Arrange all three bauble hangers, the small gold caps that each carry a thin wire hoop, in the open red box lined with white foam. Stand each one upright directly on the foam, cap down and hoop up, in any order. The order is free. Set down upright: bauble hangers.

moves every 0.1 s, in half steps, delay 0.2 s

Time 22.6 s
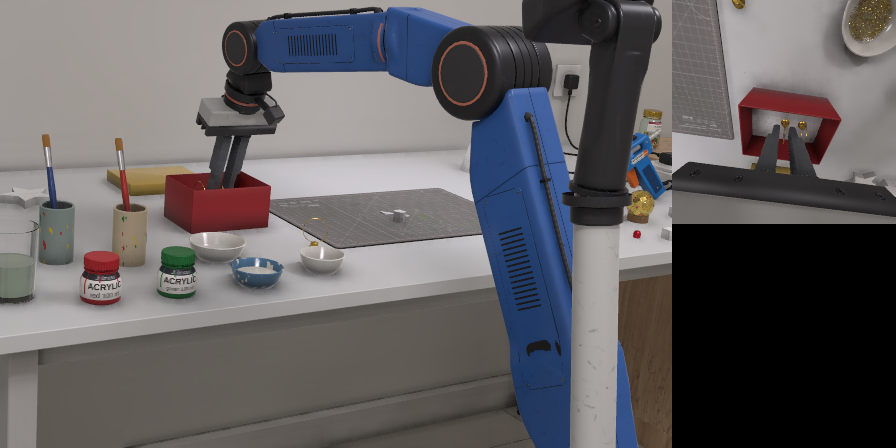C515 R462620722481594529416500446016

hold
R503468495
R506440493500500500516
R515428487500494500500
R529440482500484500500
R558452468500470500500
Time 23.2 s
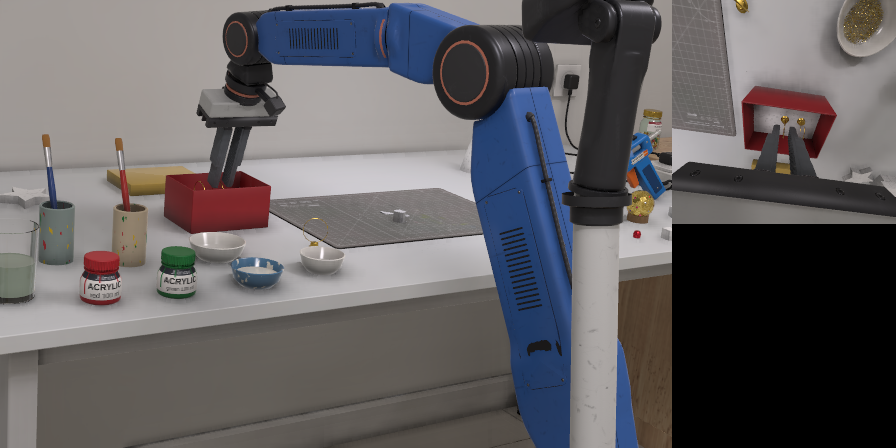C515 R462613722481594529416500445016

R586464454498458500500
R611478443498444498500
R621490437498436498500
R625500436498434498500
R618506440498438498500
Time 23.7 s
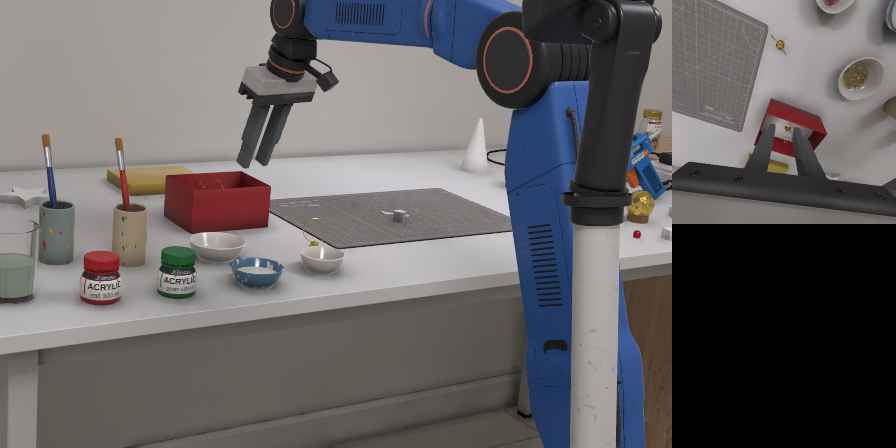C515 R482604711473594520441500420032

R602518449498450498500
R579528458498464498500
R551534474498480498500
R526532485498490498500
R510518494
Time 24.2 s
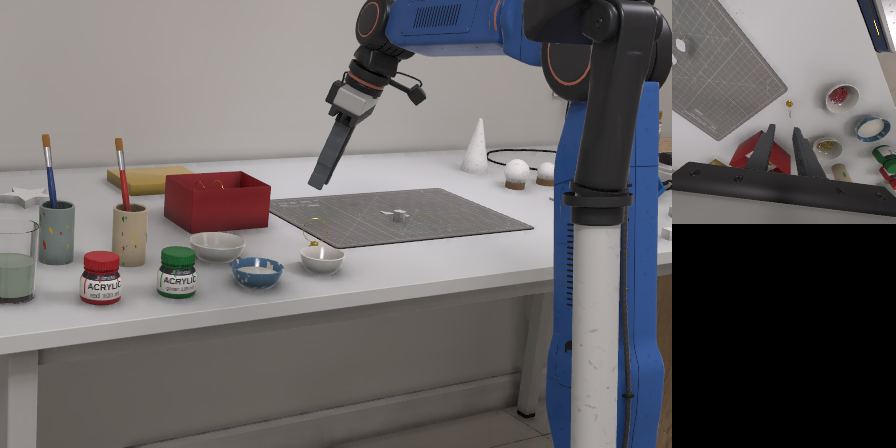C515 R507609698467594507481500402032

hold
hold
hold
hold
hold
hold
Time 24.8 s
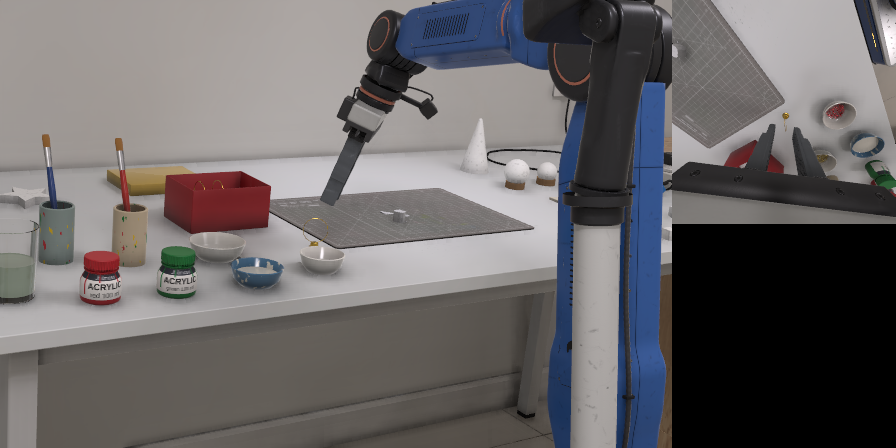C515 R509613697468595505483500401032

R497496495
hold
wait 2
R492516498
R486536497
R482548498
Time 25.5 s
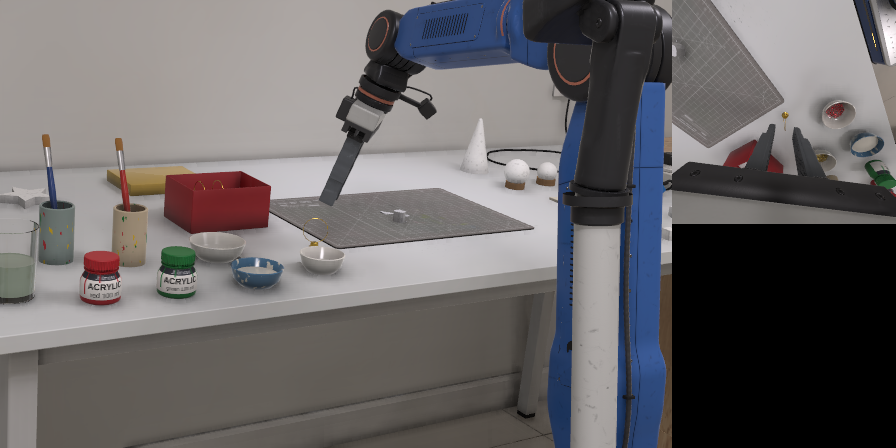C515 R508614697468595505483500401032

R484542498502500500500
R486536499
R490524498
R494512499
hold
